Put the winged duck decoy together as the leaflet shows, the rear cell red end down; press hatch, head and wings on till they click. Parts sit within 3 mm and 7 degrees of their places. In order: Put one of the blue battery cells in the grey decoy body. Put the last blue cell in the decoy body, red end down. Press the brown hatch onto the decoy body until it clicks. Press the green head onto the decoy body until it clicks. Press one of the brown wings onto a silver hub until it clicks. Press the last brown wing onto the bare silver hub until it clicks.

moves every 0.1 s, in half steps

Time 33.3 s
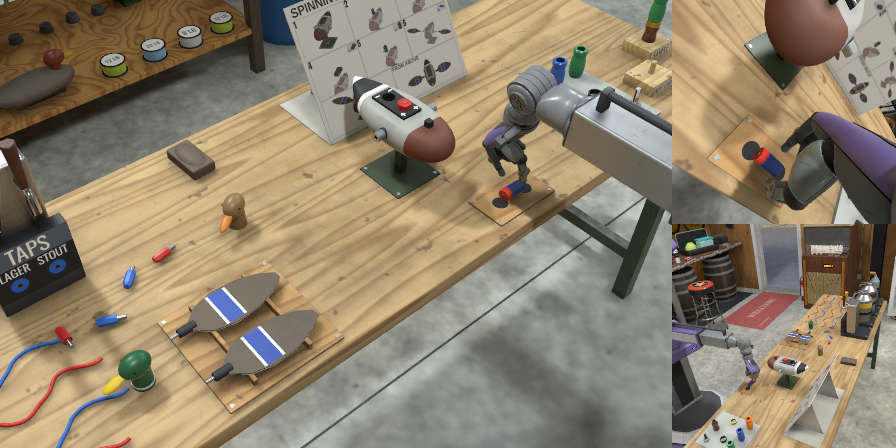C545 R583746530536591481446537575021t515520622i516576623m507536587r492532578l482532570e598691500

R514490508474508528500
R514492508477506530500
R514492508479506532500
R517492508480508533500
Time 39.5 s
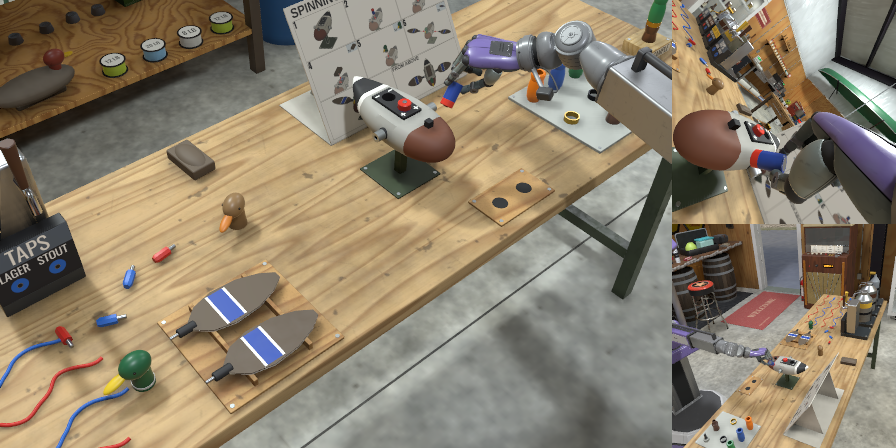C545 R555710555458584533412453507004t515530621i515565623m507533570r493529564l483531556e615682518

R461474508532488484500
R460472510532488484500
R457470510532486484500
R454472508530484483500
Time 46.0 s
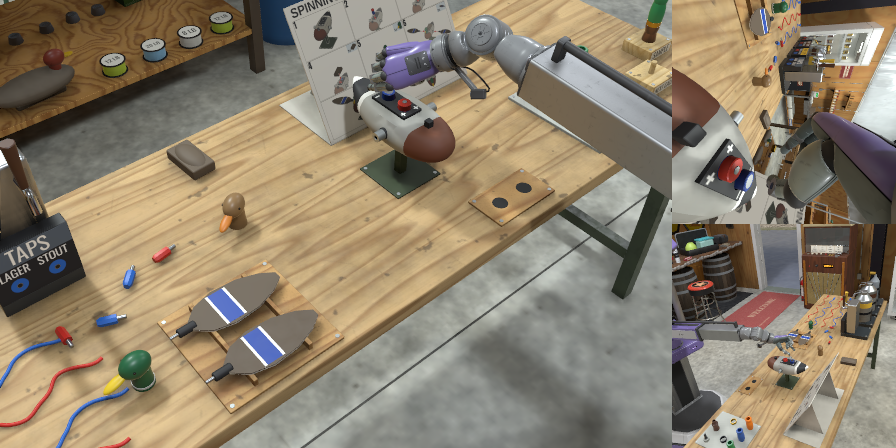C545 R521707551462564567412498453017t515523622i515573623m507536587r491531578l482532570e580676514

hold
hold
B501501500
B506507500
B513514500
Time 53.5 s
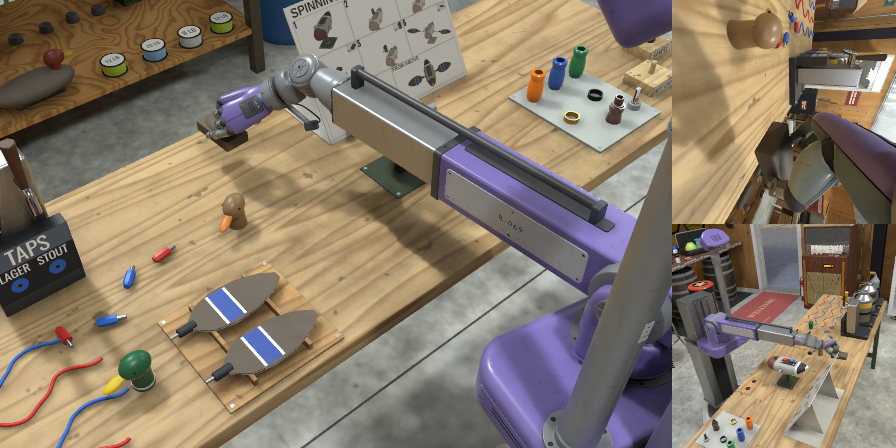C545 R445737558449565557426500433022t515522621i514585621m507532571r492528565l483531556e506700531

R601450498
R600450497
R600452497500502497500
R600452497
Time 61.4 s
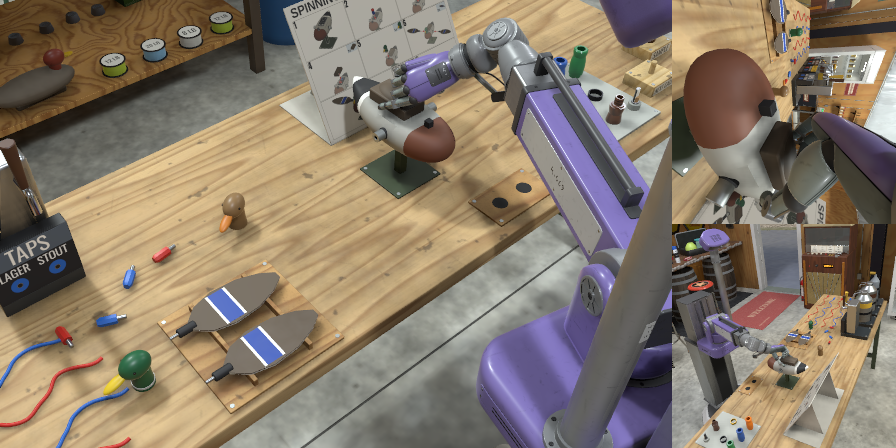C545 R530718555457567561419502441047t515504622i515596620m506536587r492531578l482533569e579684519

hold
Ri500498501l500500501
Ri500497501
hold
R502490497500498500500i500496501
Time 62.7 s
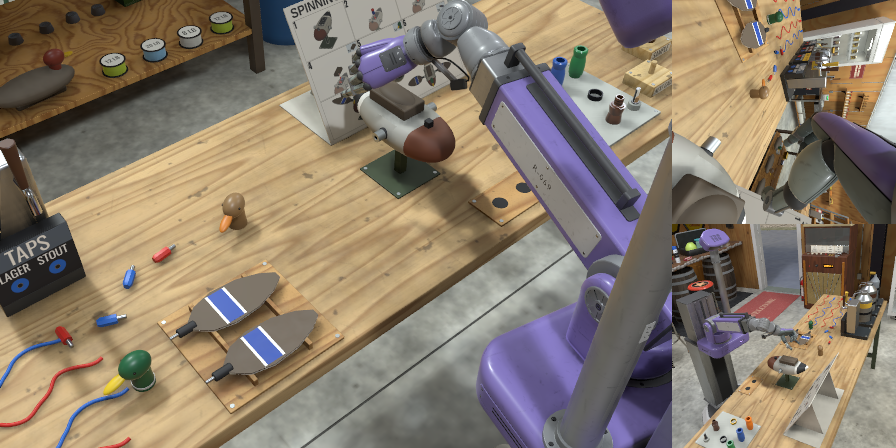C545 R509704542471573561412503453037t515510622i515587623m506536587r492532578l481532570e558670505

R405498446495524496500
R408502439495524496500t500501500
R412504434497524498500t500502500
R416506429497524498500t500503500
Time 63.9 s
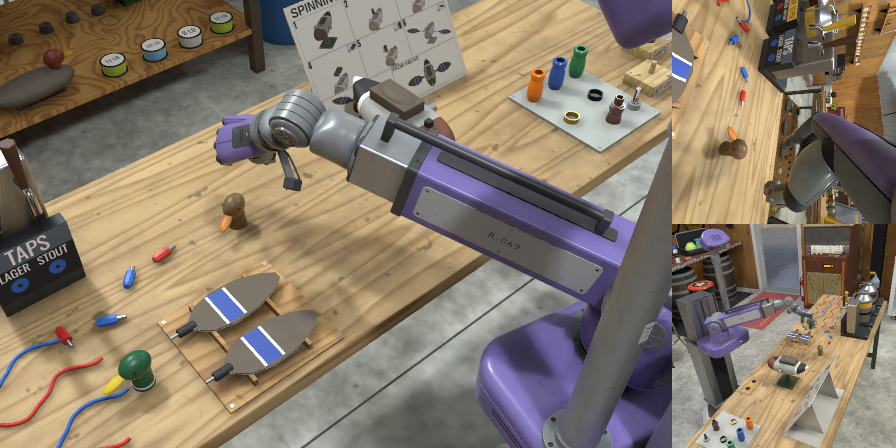C545 R459710496508579561400506505030t515514622i515581623m506536587r492531578l482532570e506672458

R440518413496526502500
R440520413496524502500
R443520412496524502500
R444520411496526502500
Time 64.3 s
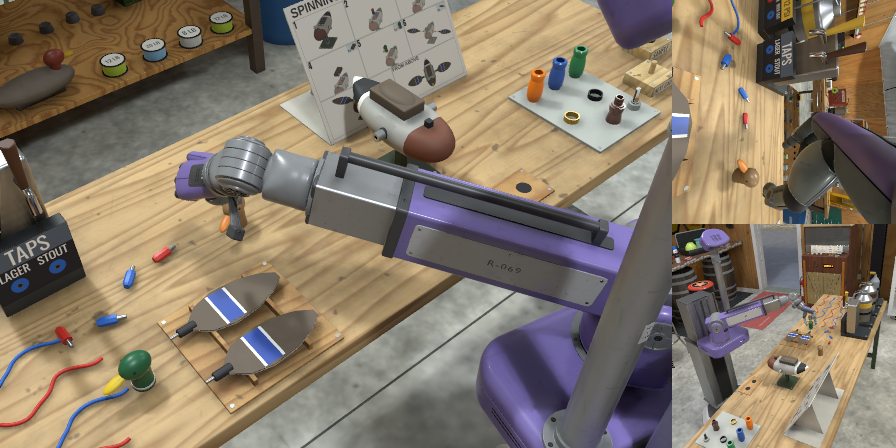C545 R446715478518581556403505524032t515513622i515583623m506536587r492531578l482532570e490675441

R446520409495526504500
R447520410496526505500
R450522410496526505500
R453524410498524503500
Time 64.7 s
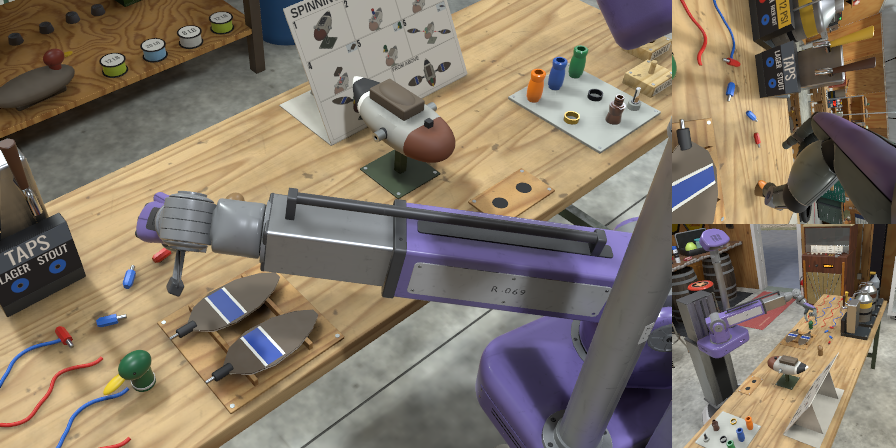C545 R435720458526582550409503542032t515513622i515583623m506536587r492531578l482532570e474678423

R453524410496524505500
R453524410496526505500
R454524408496526505500
R456526409496524505500
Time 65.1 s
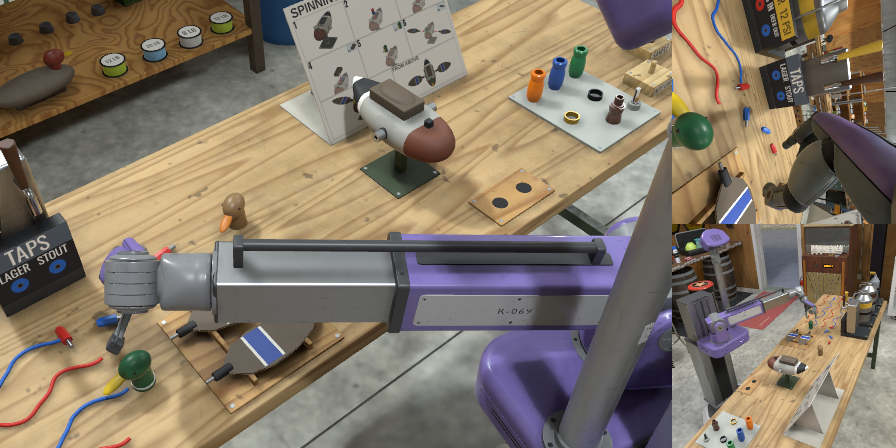C545 R425725438532584543419501558032t515513622i515583623m506536587r492531578l482532570e459683405

R458530409495524506500
R464536421496522505500
R482546454498514503500
R495548484497508500500
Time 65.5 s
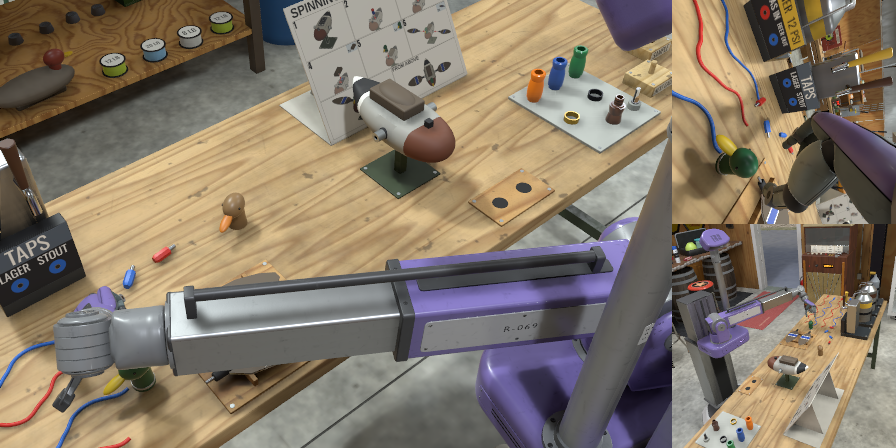C545 R418733423535586537428500570032t515513622i515583623m506536587r492531578l482532570e448689391

R502528497
hold
hold
hold
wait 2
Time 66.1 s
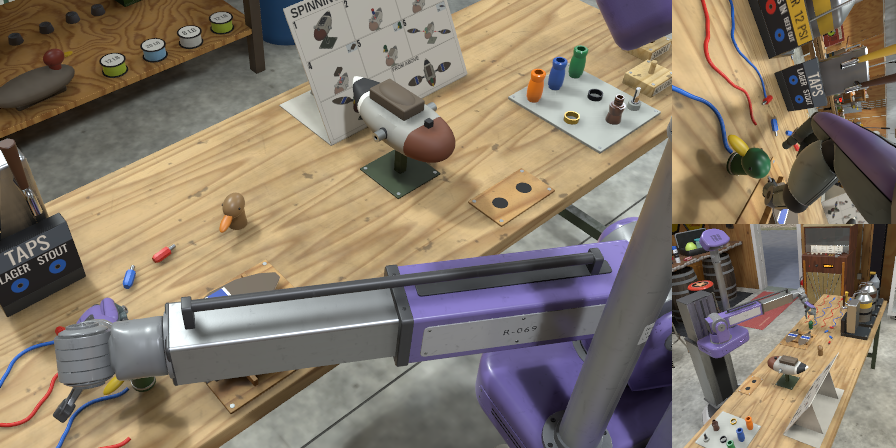C545 R418737422536586535429501571032t515513622i515583623m506536587r492531578l482532570e447692391

R500498503
hold
hold
hold
R505524504500500503500
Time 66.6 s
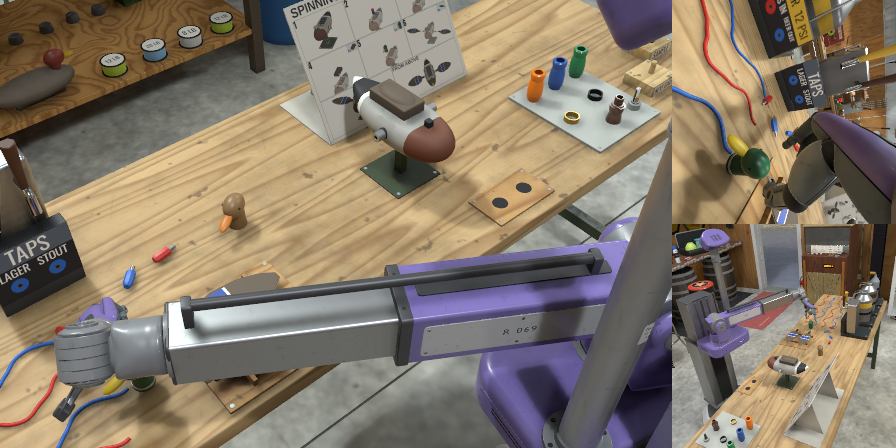C545 R418737422536586535429501571032t515513622i515583623m506536587r492531578l482532570e447692391

R510546507
R510548507
R506536505
R505522504
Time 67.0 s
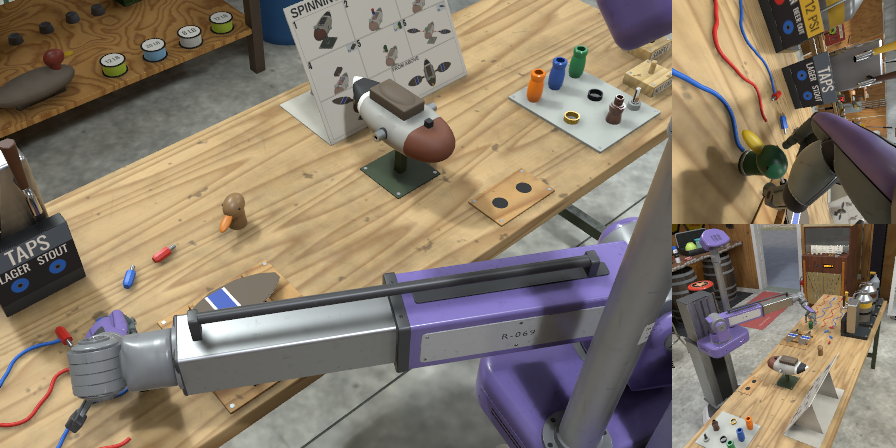C545 R419747423535587536429500571032t515513622i515583623m506536587r492531578l482532570e449700392

R503510502
R502504501
R502500501
Rt500504500i500499500
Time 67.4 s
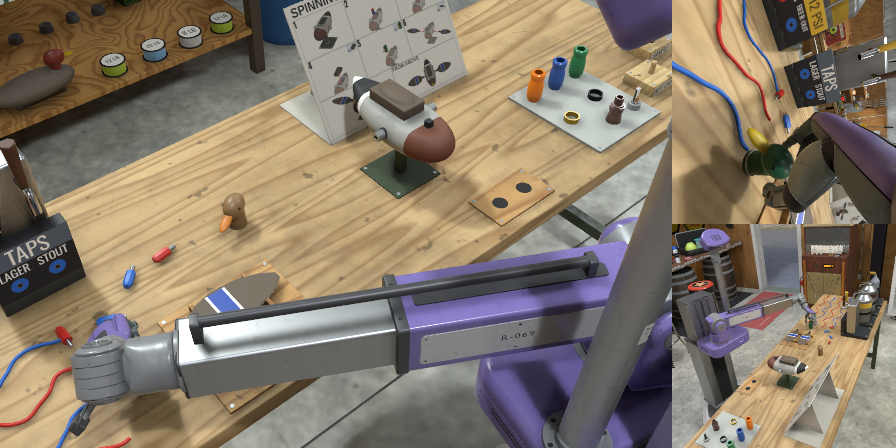C545 R419748423535587536429500571032t515513622i515583623m506536587r492531578l482532570e449702392

Rt500505500i500497500
hold
Ri500497500
Ri500497500
Ri499497500
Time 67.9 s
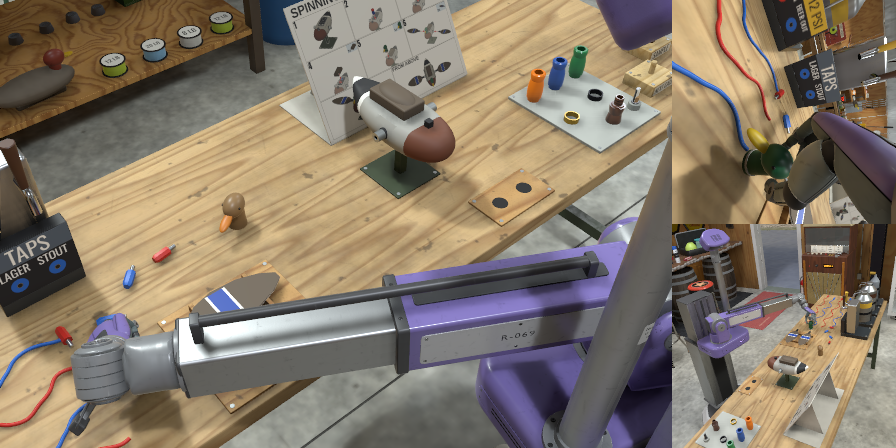C545 R419748423535587536429500571024t515518622i515578623m506536587r492531578l482532570e449702393

Rt499501500i499497500
Rt500502500i500497500
Ri500496500
Rt500504500i500493500
Rt500504500i500492500
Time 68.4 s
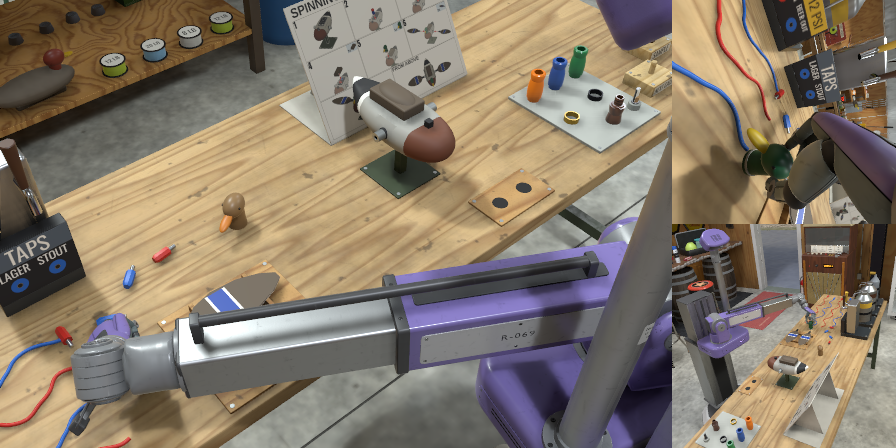C545 R419748423535587536429500571018t515521622i515572623m506536587r492531578l482532570e449702393

Rt500504500i500492500
Rt500501500i500496500
Rt502523492i503476494m500499498r500500498l501500499
Rt505543479i508458482m500498496r500499496l502499496
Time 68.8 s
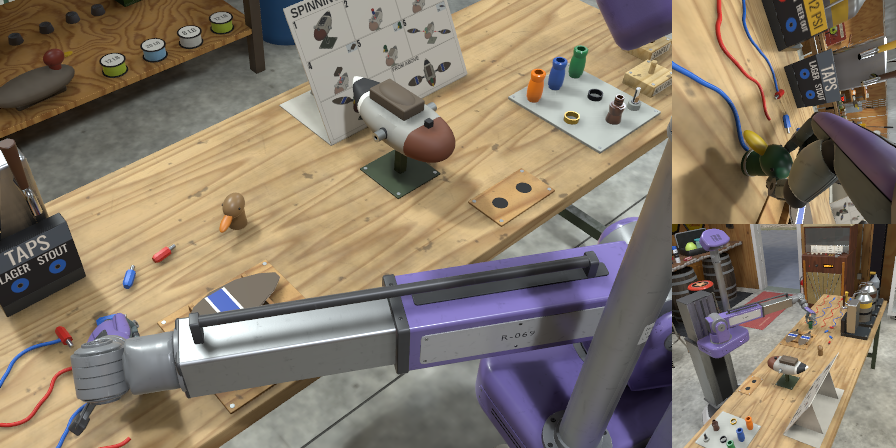C545 R419748423535587536429500571013t515523622i515566623m506536586r492531577l482532570e449702393

Rt508554466i512447467m500498496
Rm500498496r500499496l502499496
Rt509553466i513446466m501498496r500499496l502499496
Rt508549468i513442464m501498496r500499496l501499496
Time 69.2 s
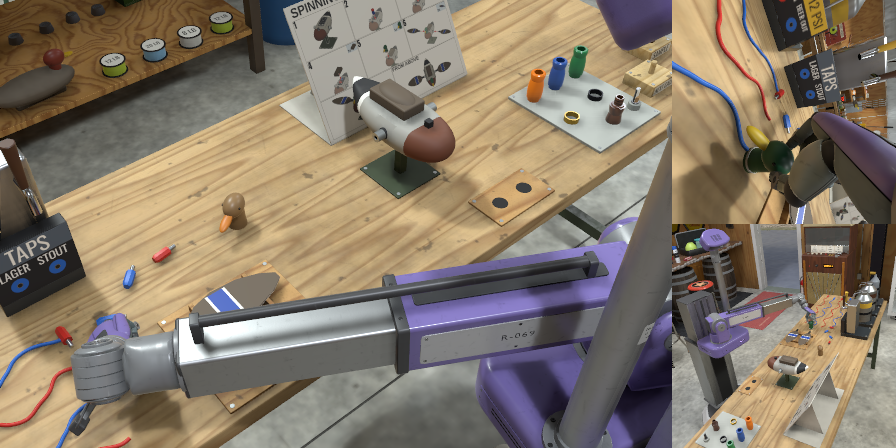C545 R419748423535587536429500571008t515530620i514572623m507533581r492530573l484530564e449702393

Rt507545471i514439462m500499496r500499496l501499496
Rt507543472i515437461m500499496r500499496l501500497
R502484501m500499496r500499496l501500497
R503456502500498500500m500499496r500499496
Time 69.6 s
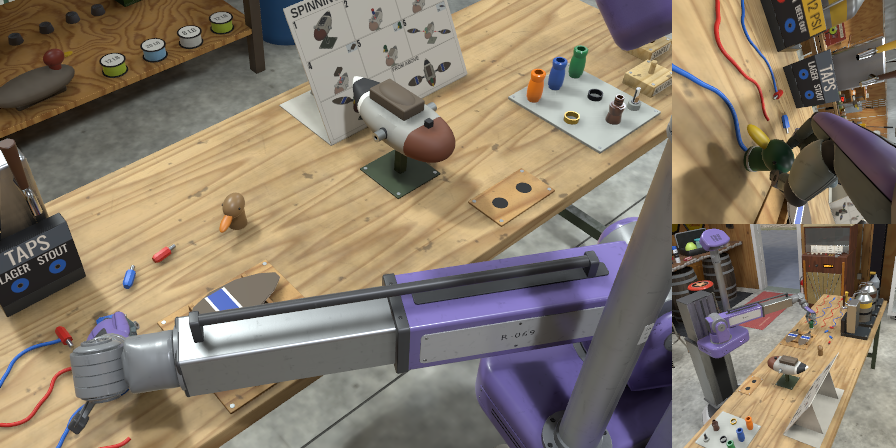C545 R419746424535587536429500570007t516531620i514573623m507532576r492529569l484530560e449701393

R514438521498492499500m500499496r500499496l500500498
R530438553497484498500
R546444579497478498500m500500497r500500497l500501499
R553448590497476498500
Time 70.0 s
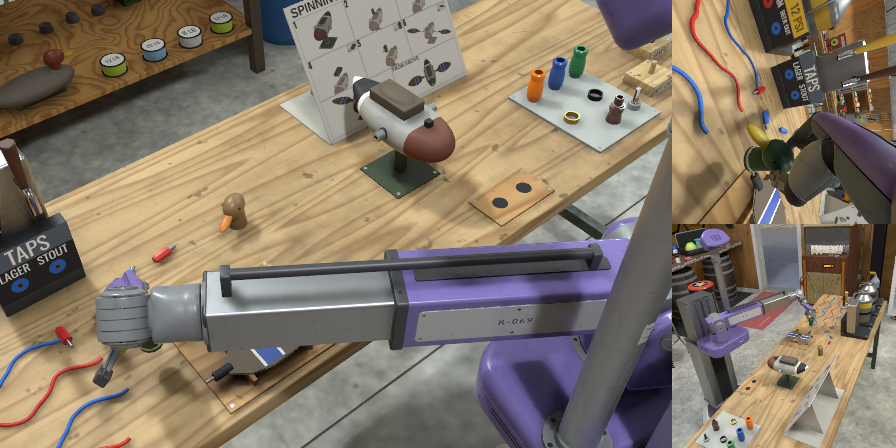C545 R426734435532587538421502561006t516531620i514573623m507532572r492528566l483530557e457690402

R554454591497476498500
R556458589497474498500m500501498r499501498l500501500
R557458590498474496500
R560458590498474496500
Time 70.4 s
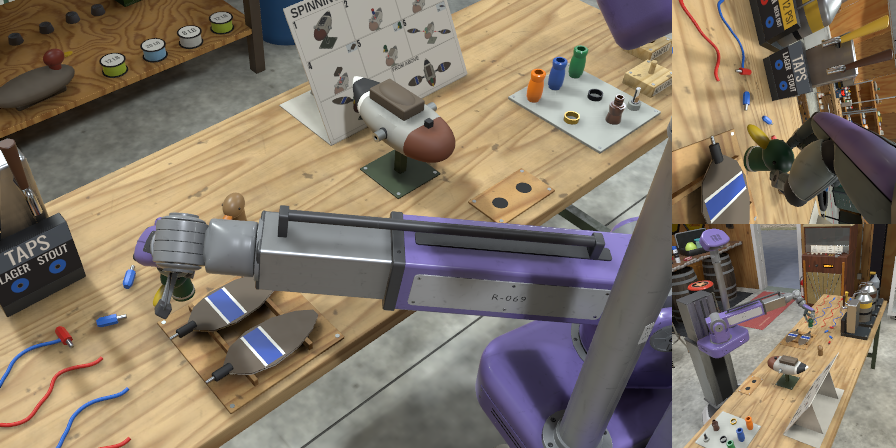C545 R437725454526587541411506545007t516531620i514573623m507532570r492529565l483531557e473682421

R561458588497474498500
R562462587498474499500t506542473r500500498
R564462588498474499500
R567464588498474499500
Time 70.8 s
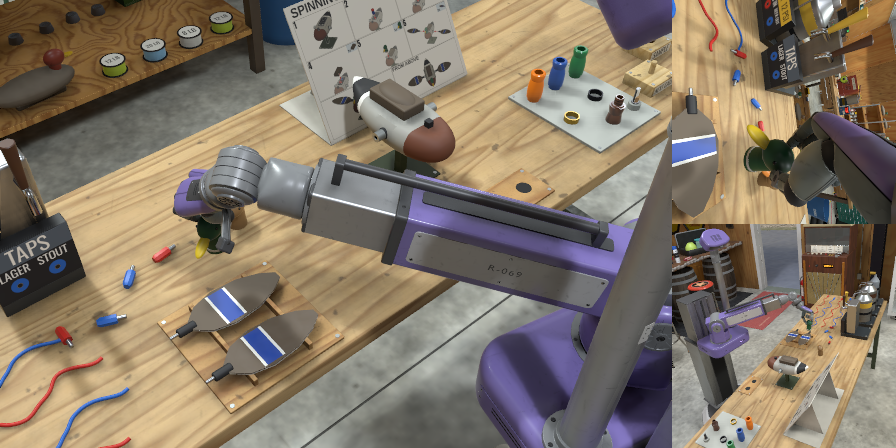C545 R450717473519588544404508527007t515531620i514573623m507533570r492529564l483531557e490675439

R569464584498474499500
R570466583498476499500
R572466581500476500500
R576466582500474500500
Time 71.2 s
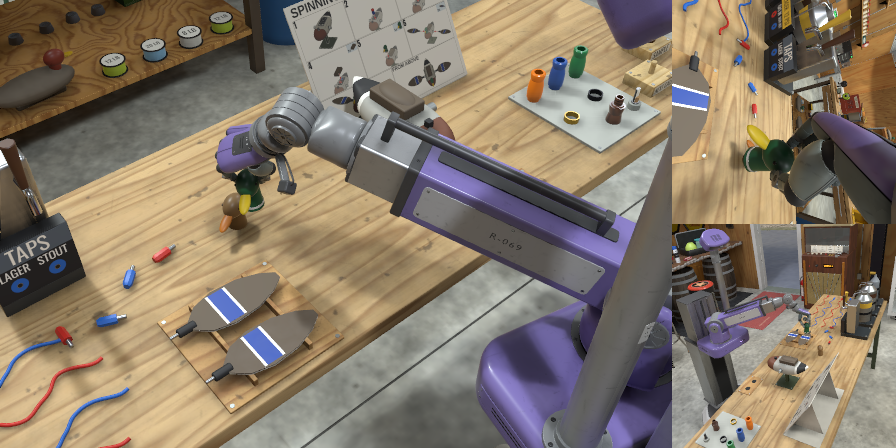C545 R464710491511588546401508508007t515531620i514573623m507533570r492529564l483531557e507669457

R578468579500474500500
R580470577498474499500
R581472576498474499500
R585472574499474502500
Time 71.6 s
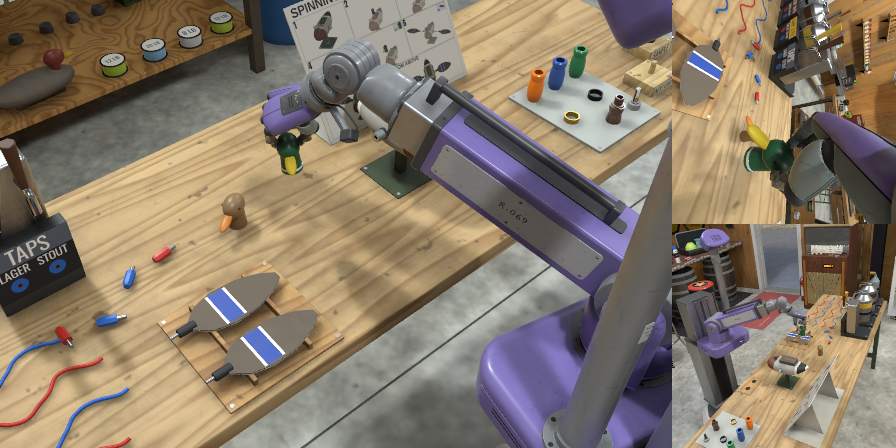C545 R481704507502589546401507489007t515531620i514573623m507533570r492529564l483531557e524664474

R587474570499474502500
R591476568499474502500
R593478562500476503500
R598480559500476503500
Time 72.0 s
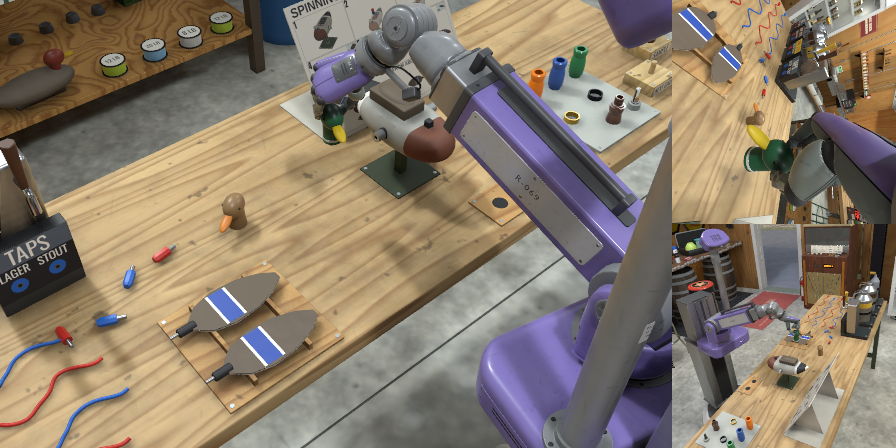C545 R499700521491589545405505470007t515531620i514573623m507533570r492529564l483531557e542661490

R600482553500476503500
R604484548499476504500
R606488545499476504500
R609490544499476504500
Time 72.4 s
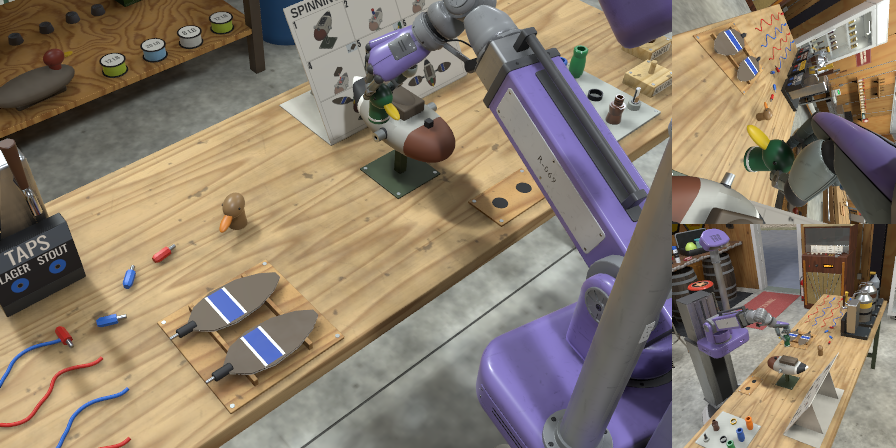C545 R521696531479588542411501453007t515531620i514573623m507533570r492529564l483531557e562659503

R609494542499476504500t506542474i515436460
R611498538499476504500
R591514528499482502500
R557538518499488502500
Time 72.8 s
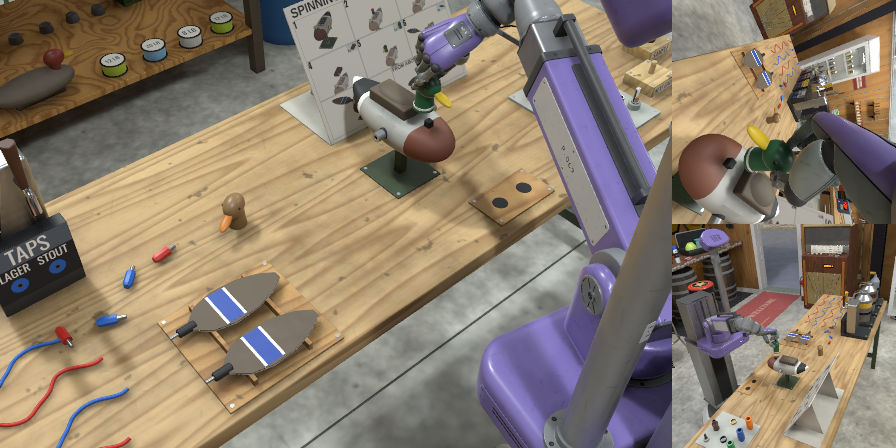C545 R541698538469587538420497441007t515531620i514573623m507533570r492529564l483531557e581660514

R524544508
hold
R501506498
hold
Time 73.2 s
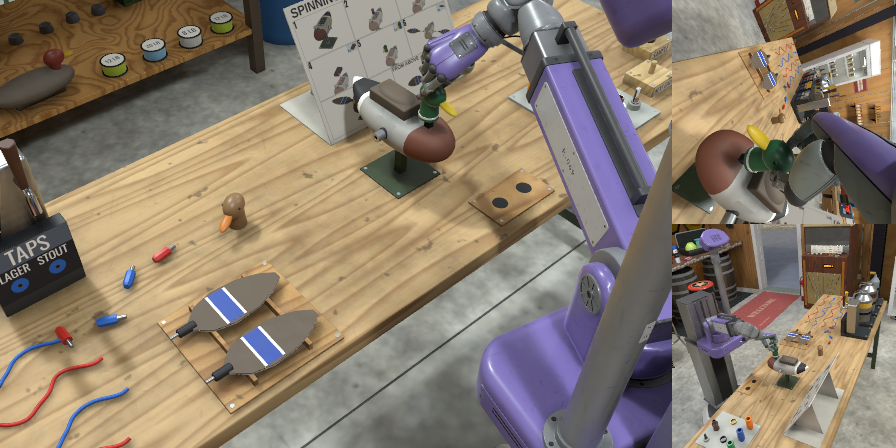C545 R542703538469587537420497439007t515531620i514573623m507533570r492529564l483531557e583665516

hold
hold
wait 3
R502502497
R504506498498502499500t506541475
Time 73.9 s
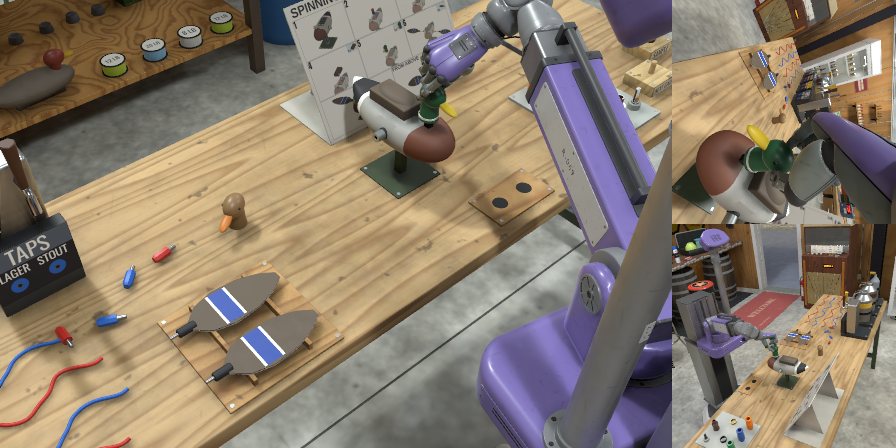C545 R542703538469588537420497440007t515531620i514573623m507533570r492529564l483531557e583665515

R504508498
R503508500500502500500
R503510500
R503510500
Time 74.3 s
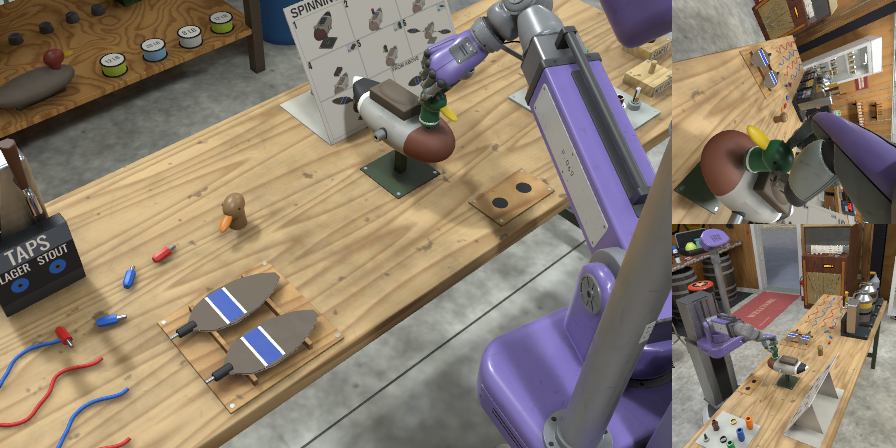C545 R543705538470588537420497441007t515531620i514573623m507533570r492529564l483531557e583667515

R501510498
R502510501
R502514501
R502516504501502498500
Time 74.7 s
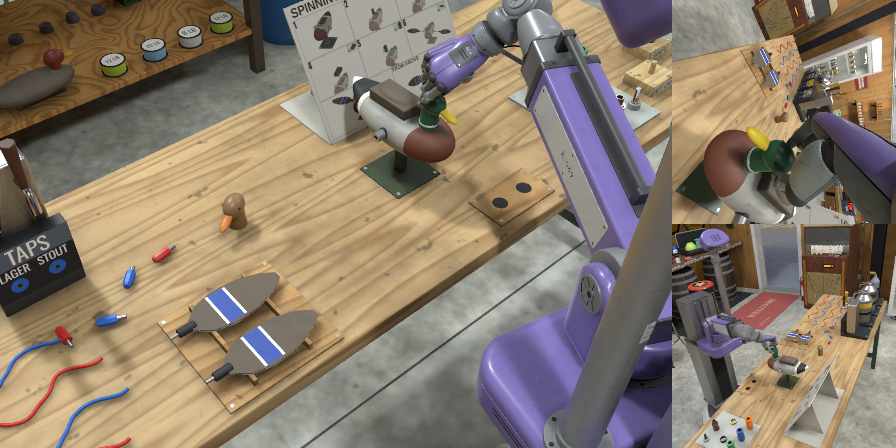C545 R543707538470588537419497441007t513532620i514573623m507533570r492529564l483531557e583669515

R502514504
R504516505498502499500t508540477
R504520505
R504522505501502498500t511543470i514436465
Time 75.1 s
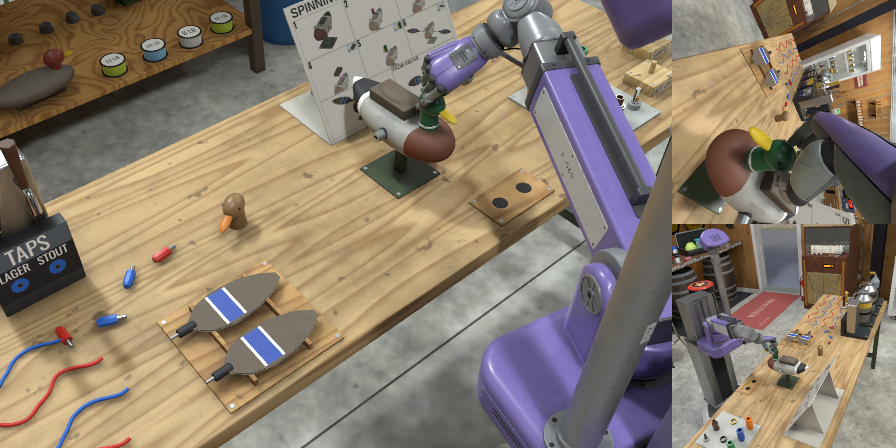C545 R543708538470588537419497442005t511534619i514576622m507533570r492529564l483531557e584670515

R504524505
R502528507
R501528508500500497500t512539473
R501522506
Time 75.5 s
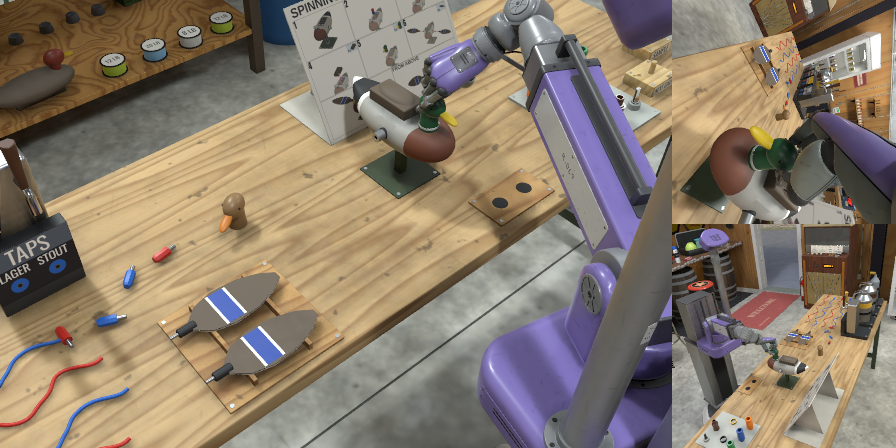C545 R543710538470588537418496443004t510536618i514578622m507533570r492529564l483531557e584671515

hold
hold
R498512503
R497504500502498497500
R497496498502496497500
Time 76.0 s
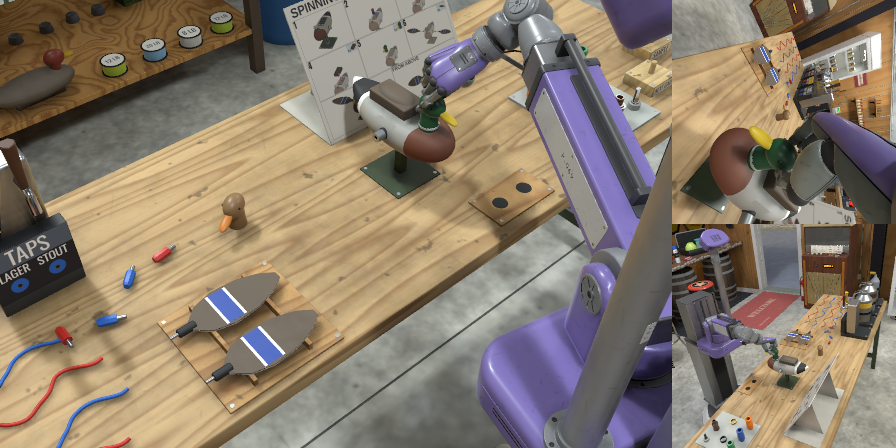C545 R543710538470588537418497442005t511536618i514578623m507533570r492529564l483531557e584671515

R496490495501496498500
R496490495
hold
Rt509541471
hold
R501498498500500500500
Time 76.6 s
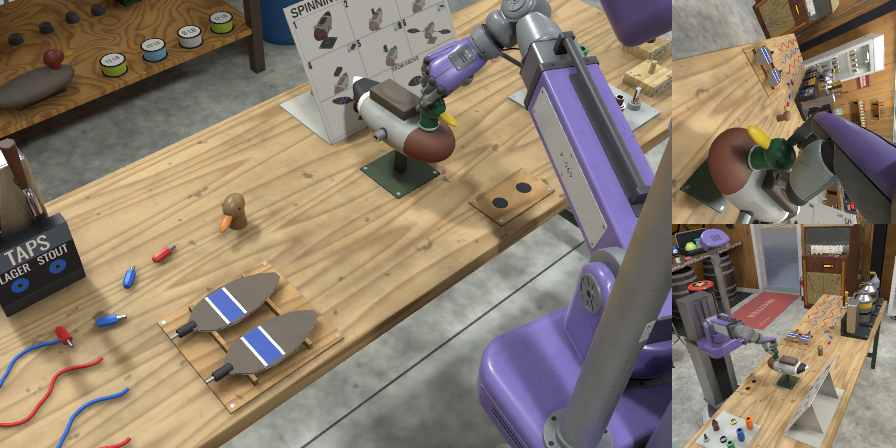C545 R543709538471588537419498441005t513535619i515577623m507533570r492529564l483531557e583670515

hold
hold
hold
R501498498500500500500
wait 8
Rt504525487i506458488r500500499
Rt500503499i500495500r500500499
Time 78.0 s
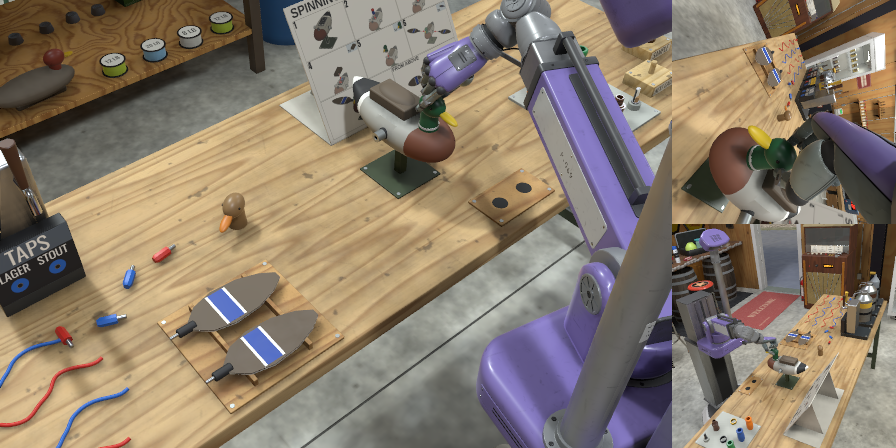C545 R543709538471588537419498441005t512535619i515577623m507533570r492529564l483531557e583670515

Rt500499500i499501500r499500500
Rr499500500
Rt500501499i500502500r500500499
Rr500500499
Rt500498499i500505500
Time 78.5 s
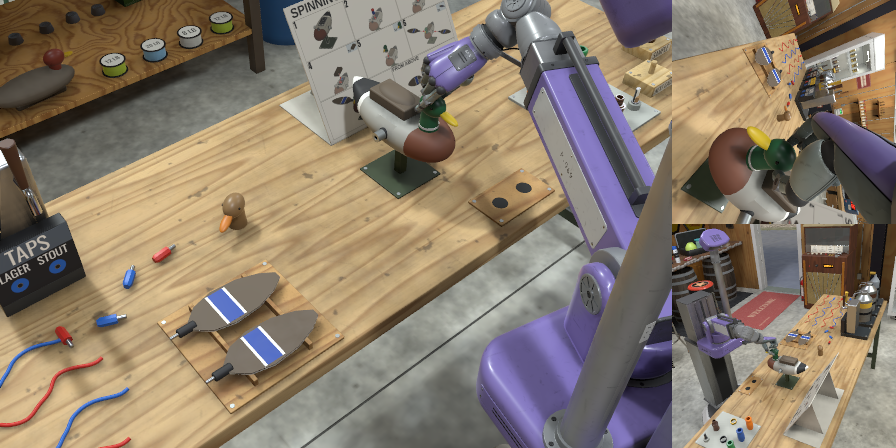C545 R543709538471588537419498441010t512531619i514579623m507533570r492529565l483531557e583670515

Rt501489501i500509499m500501508r500501504l500500502
Rt503479502i501511499m500502509r500501506l500500505
Rt503482502i501506499m499502509l500500507
Rt502490502i501501500m499503508r499502509l500501510
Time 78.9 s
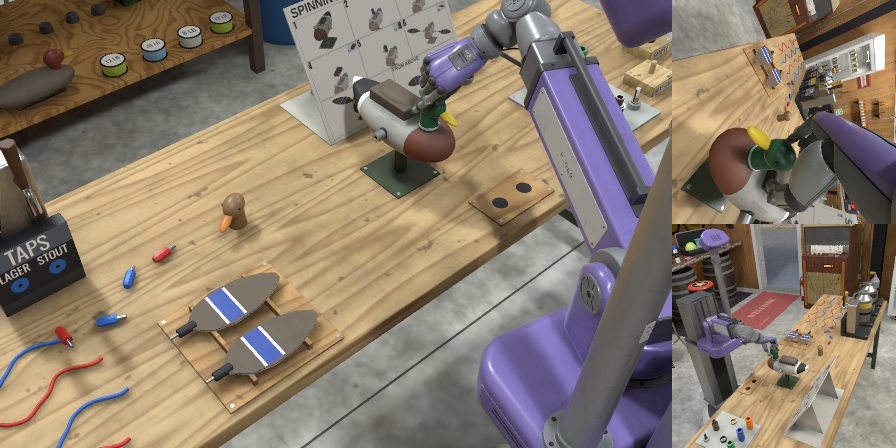C545 R543709538471588537419498441032t514515621i515590622m507534578r492530570l483531561e583670515

Ri500498500m499502507
Ri500498501m500501506r500500505l500501504
Ri500497500m500501504r500500502l500501502
Rr500500501l500501502
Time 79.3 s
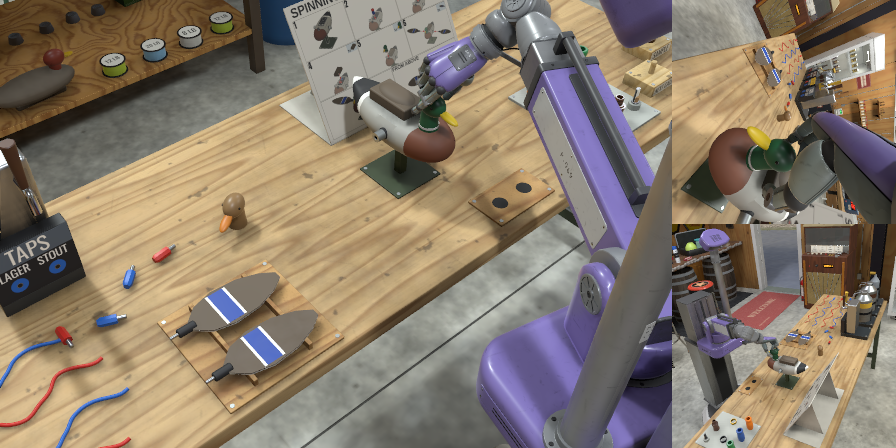C545 R543709538471588537419498441035t515512622i515587622m506536586r491531577l482532568e583670515

Ri500497501l500500503
Ri500497501l500500502
hold
Rl500500501
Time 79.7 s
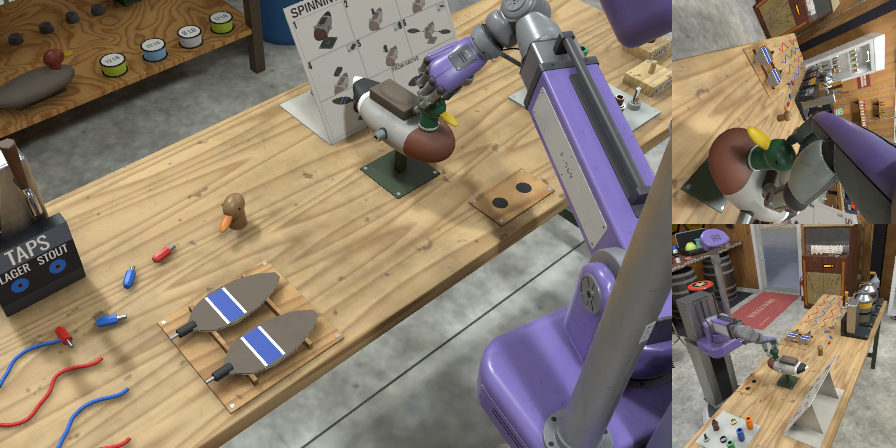C545 R543709538471588537419498441033t515512622i516584623m506536587r491531578l482532570e583670515

R501486496
R501458488500498503500
R491436476500494503500
R474432461502486501500
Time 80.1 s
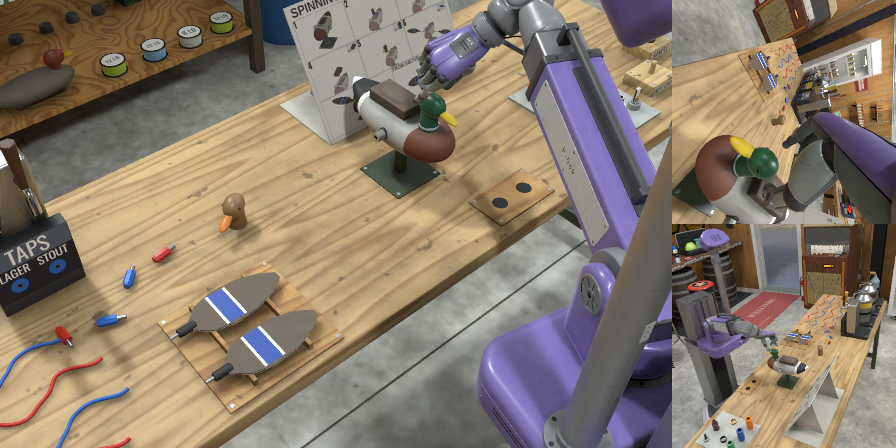C545 R541700535469588537421498439033t515512622i516583623m506536587r491531578l482532570e583664514

R452448447503476502500t500502500i500499500
R435478436503468502500t500505500i500495500
R426502432503464502500t500509500i500492500
R423518430502462504500t500510500i499490500
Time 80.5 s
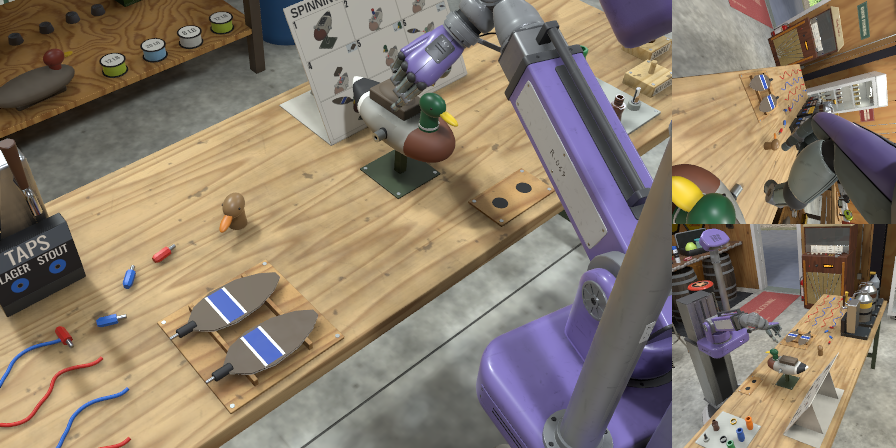C545 R527696521461586531437499422024t515518622i516577623m506537587r491531578l482532570e572659508

R426526429502462504500i499493500
R425532426502460504500t500505500
R428534426502462504500t500496499i501493499
R428536426502462504500t501516495i503476495m500499497r500499497l501500498
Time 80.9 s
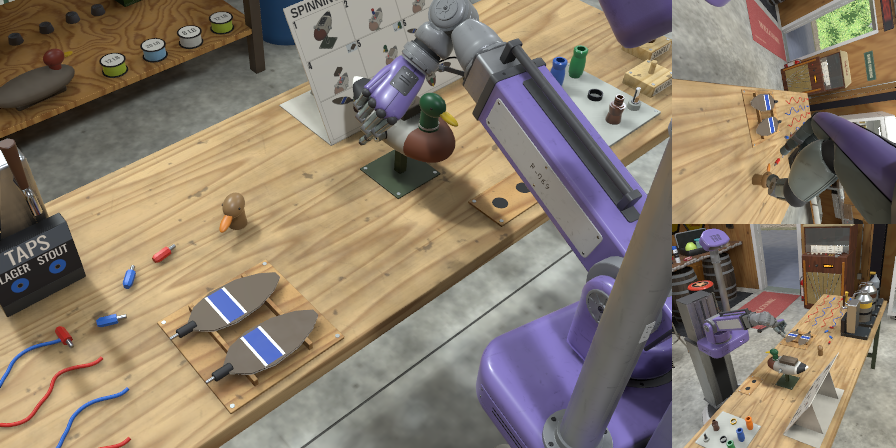C545 R511703506452585521461500408015t515522622i515568623m506537587r491531578l482532570e557665502

R432536424502464504500t500501500i500499500m500499500r500500499l500500501
R433536422502464504500t501509498i501495499m500499499r500500499l501500500
R436538422502464504500t499494502i498513502m500500502r500501501l500500502
R437538420502466504500i499507501m500501501
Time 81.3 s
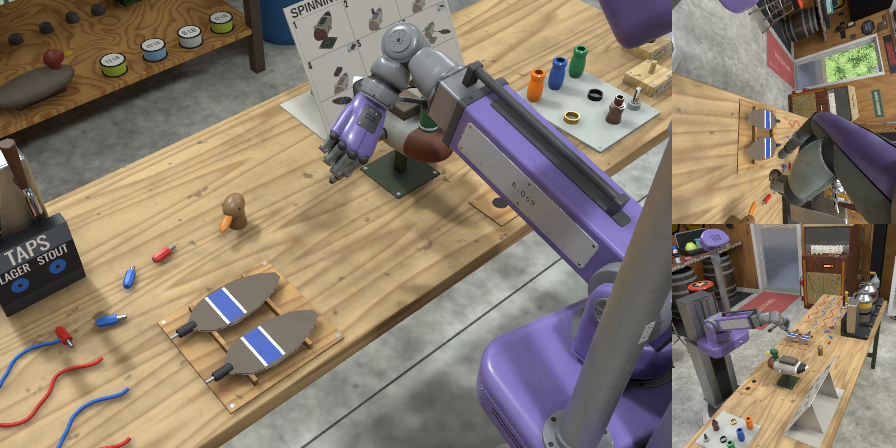C545 R496711489446584509486502401007t515528621i516565622m506536586r491531578l482532570e542671495

R440538417502466504500
R440538417504466505500
R441540416504466505500
R444540415504466505500
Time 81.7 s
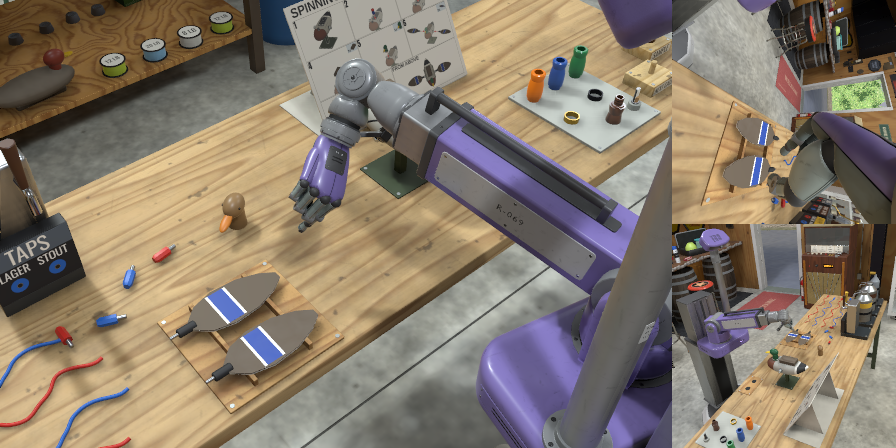C545 R483719471443582498510504401014t515525622i515570623m506537587r491532579l482532571e527678485

R445540416504466505500
R445540416505466506500
R445542414505466506500
R448540413505468506500
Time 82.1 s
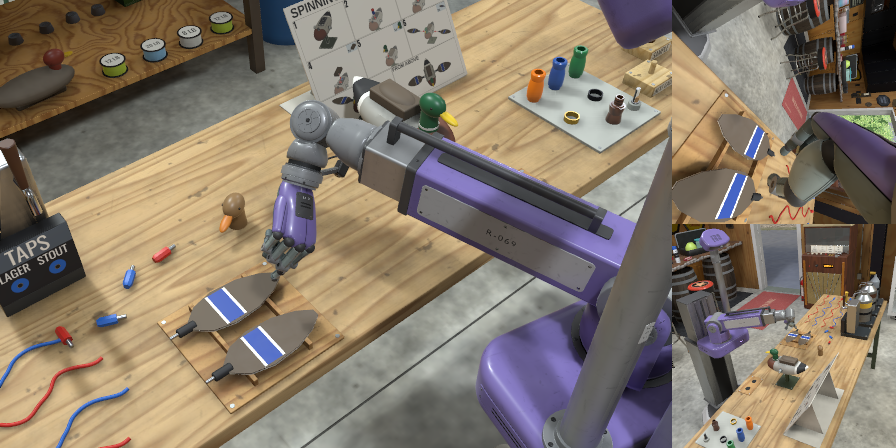C545 R471728452442580487534509406014t515525622i515570623m506537587r491532579l482532571e512684473

R449542412507468508500
R450544413507468508500
R449544414507468508500
R449546414508468509500
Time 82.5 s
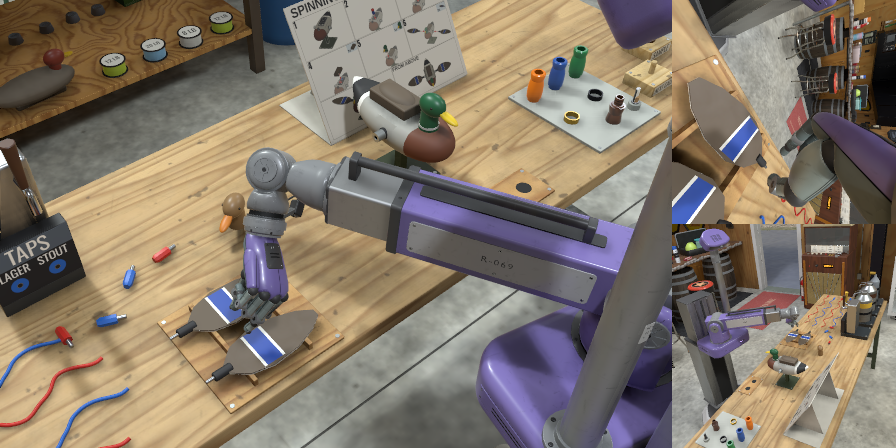C545 R460737434442578478554516417014t515525622i515570623m506537587r491532579l482532571e498691459

R455550426508474509500
R469556452504484505500
R482548477500492503500
R493524492
